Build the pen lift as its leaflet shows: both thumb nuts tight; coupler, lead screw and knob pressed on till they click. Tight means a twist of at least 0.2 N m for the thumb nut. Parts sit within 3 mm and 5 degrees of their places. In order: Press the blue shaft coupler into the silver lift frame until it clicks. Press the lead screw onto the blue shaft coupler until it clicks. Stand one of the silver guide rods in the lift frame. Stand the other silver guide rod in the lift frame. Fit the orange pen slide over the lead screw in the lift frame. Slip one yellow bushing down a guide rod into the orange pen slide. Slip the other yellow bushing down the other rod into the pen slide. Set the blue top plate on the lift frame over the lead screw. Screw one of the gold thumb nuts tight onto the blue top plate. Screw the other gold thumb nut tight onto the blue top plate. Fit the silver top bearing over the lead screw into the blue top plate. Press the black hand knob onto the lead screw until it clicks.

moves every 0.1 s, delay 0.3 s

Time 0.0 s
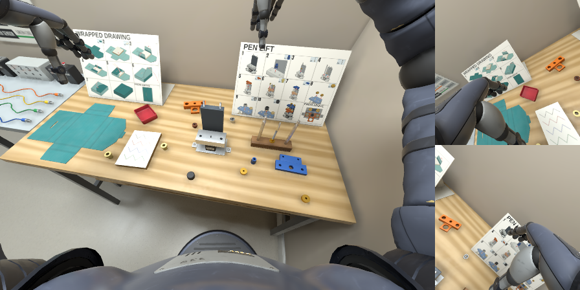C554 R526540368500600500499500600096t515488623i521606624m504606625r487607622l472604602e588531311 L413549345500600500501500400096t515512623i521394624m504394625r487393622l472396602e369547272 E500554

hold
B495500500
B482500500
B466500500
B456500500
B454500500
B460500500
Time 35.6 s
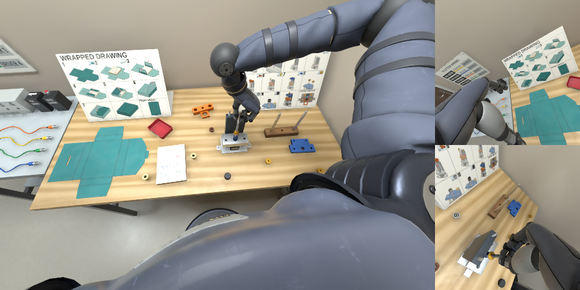C561 R519609339479597491597522509000t516537625i521549623m504551622r490540566l479539560e579534335 L378547309500600500537500407096t515512623i523394624m506394625r490460566l479461559e363545225 E479561

R500507499
R500502500
hold
hold
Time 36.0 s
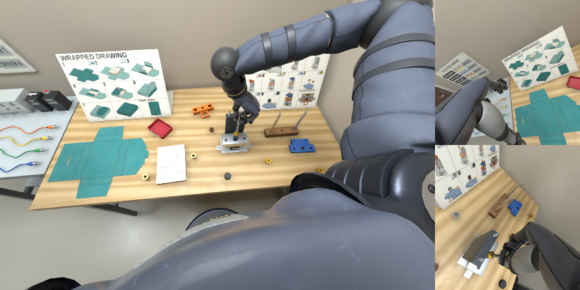C561 R519612339479597491597522509000t516537625i521549623m504551622r490540566l479539560e578535335 L378547309500600500537500407096t515512623i523394624m506394625r490460566l479461559e363545225 E479561

Rt500500499i500499500m500499500
Rt500501500i500499500m500499500
Rt500499500i500502500m500502500
R500501500500500499500t500498500i500504500m500504500
R499506499502500493500t500497499i500505500m500505500
R499512499504500485500t500492499i500510501m500510501
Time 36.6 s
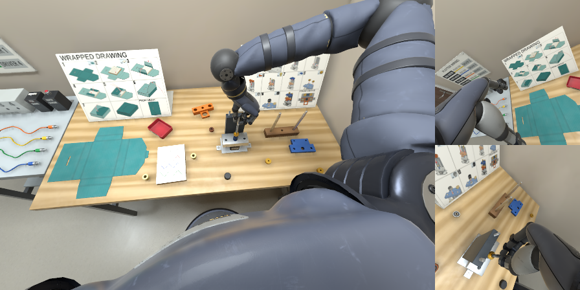C561 R519612339479597491597522509000t516536625i521549623m504551623r490540566l479539560e578535335 L378547309500600500537500407096t515512623i523394624m506394625r490460566l479461559e363545225 E479561

R498517498506500479500t499486499i501518502m500518502
R497520498506500477500i502516502m501514502
R498524498505500483500t499493500i502511501
R500526499503500490500m502503501
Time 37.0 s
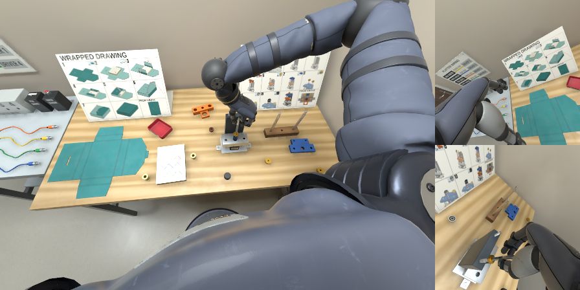C561 R519616339494600495599506509013t516530625i521557624m504560623r490540566l479539560e570535338 L378546309500600500537500407096t515512623i523394624m506394625r490460566l479461559e363545225 E479561

R502520499501500495500i501502500
R502513500
R500509500
R499507500
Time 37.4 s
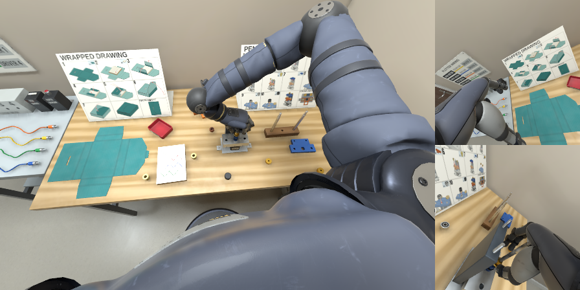C561 R520626338518598501598482509036t515521624i523572625m506572625r490540566l479539560e553542341 L378547309500600500537500407096t515512623i523394624m506394625r490460566l479461559e363545225 E479561

R499508499
R500510500
R501511500
R502511500
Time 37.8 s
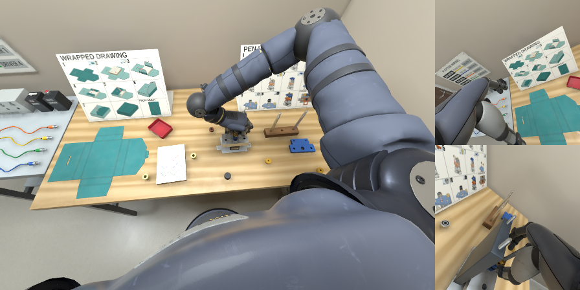C560 R520629339518598502598482509037t515521625i524572625m506572625r490540566l479539560e551545342 L378547309500600500537500407096t515512623i523394624m506394625r490460566l479461559e363545226 E479561

hold
hold
hold
hold
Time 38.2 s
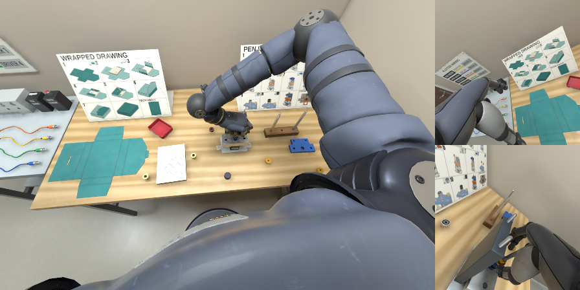C560 R519630339517598502598482509037t515521625i524572625m506572625r490540566l479539560e551545342 L378547309500600500537500407096t515512623i523394624m506394625r490460566l479461559e363545226 E479561

hold
R501508501
R501494501
R502478500e505483499
R501463500e502466496
R500455499e502459494
R500453499e503458491
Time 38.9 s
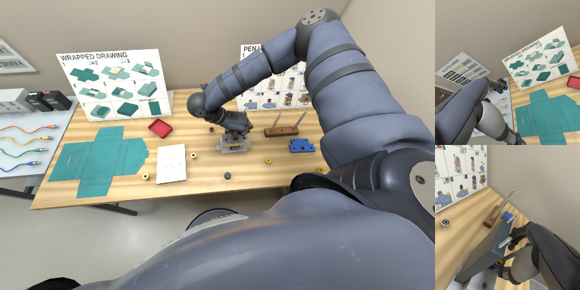C560 R519628338517598501598483509037t515521625i524572625m506572625r490540566l479539560e551544342 L378547309500600500537500407096t515512623i523394624m506394625r490460566l479461559e363545225 E479561

R505457502500500501500e509460489
R526478511500500503500e533477490
R548499520499500506500e558495489
R559510524499500508500e571508485
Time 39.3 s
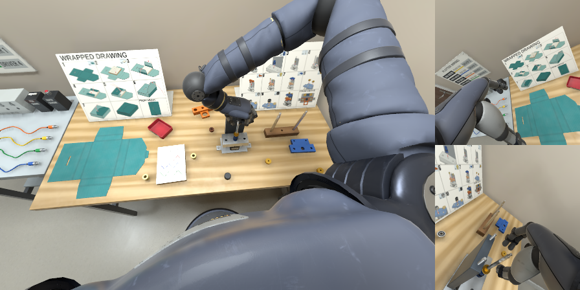C560 R520610338517598502598483509037t515521625i524572625m506572625r490540566l479539560e553528339 L378546309500600500537500407096t515512623i523394624m506394625r490460566l479461559e363545225 E479561

R560512524499500508500e572516480
R559513523499499508500e566519474
R555513523500499507500e561523470
R542515518500500505500e544526476
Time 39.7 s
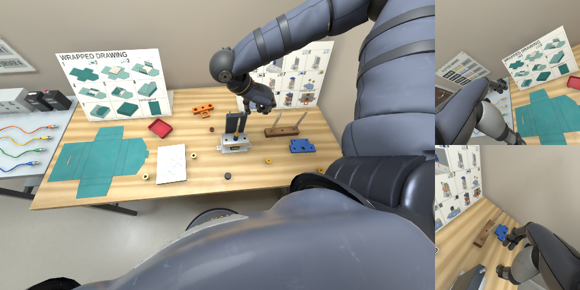C561 R534605344511599501599489509037t515521625i524572625m506572625r490540566l479539560e576523333 L378547309500600500537500407096t515512623i523394624m506394625r490460566l479461559e363545225 E479561

R529517512500500503500e527522484
R514511506e513513492
R504504502501500500500e503504498
R499500500
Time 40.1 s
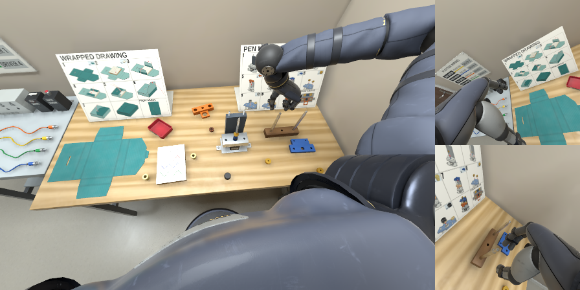C560 R559612355498600499599503510037t515521625i524572625m506572625r490540566l479539560e601534322 L378547309500600500537500407096t515512623i523394624m506394625r490460566l479461559e363545225 E479561

hold
hold
hold
R500510501t500506500i500495500m500495500e501507501
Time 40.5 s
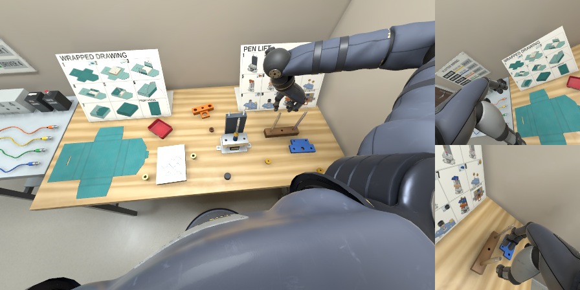C561 R563615356496600499599504510037t515521625i524572625m506572625r490540566l479539560e605537319 L378547309500600500537500407096t515512623i523394624m506394625r490460566l479461559e363545225 E479561

R500519501500500501500e502513501
R500520500t500502500i500498500m500498500
R500518500t500505499i500498500m500498499r500500499
R500518500t500500499i500501500m500499500r499500500
